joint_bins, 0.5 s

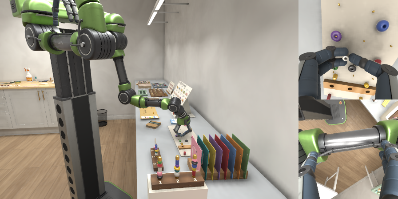R joints -2 78 129 -2 113 1, 268 -211 1560, 0 0 -100, 100 0 0, 126, tips 0 -75 146, 12 74 147, -12 74 147. L joints 14 5 88 -22 -62 -142, 523 361 883, -4 -4 -100, 68 73 -5, 1, tips 0 9 130, 12 -8 130, -12 -9 131. Torso joints 762. Base. Camera 983 -590 1437, -59 76 -27, 79 61 -1

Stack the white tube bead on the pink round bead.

128 128 128 128 128 128 255 128 128 128 128 128 128 128 128 128 83 114 173 111 81 158 1 128 128 128 128 128 128 128 128 128 128 128 128 128
